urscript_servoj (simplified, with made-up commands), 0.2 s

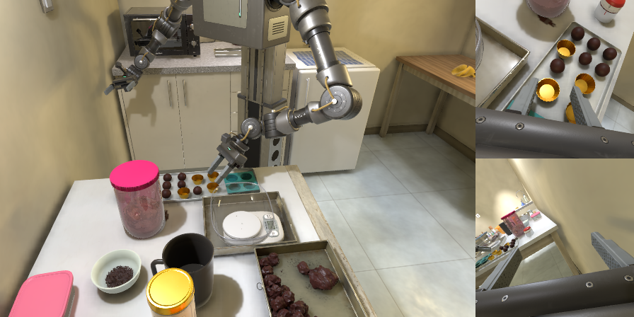R joints -33 52 -3 68 -1 65 -128, 318 -545 155, 82 57 -7, 54 -81 -23, 110. L joints 21 46 -89 109 29 -44 -130, 407 206 63, 66 -24 -71, -32 -95 2, 52. Torso joints 891. Base. Camera 1024 855 711, -63 -55 -54, -66 75 1
right: servoj([-0.5743, 0.9101, -0.0476, 1.1906, -0.0162, 1.1345, -2.2356])
right: rq_move(0)
left: servoj([0.3592, 0.7974, -1.5489, 1.9006, 0.5091, -0.7713, -2.2695])
left: rq_move(135)
set_torso([0.891])
set_base([0.000, 0.000, 0.0000])

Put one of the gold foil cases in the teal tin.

left: servoj([0.3555, 0.7788, -1.5374, 1.8920, 0.5282, -0.8379, -2.2733])
set_base([0.000, 0.000, 0.0002])
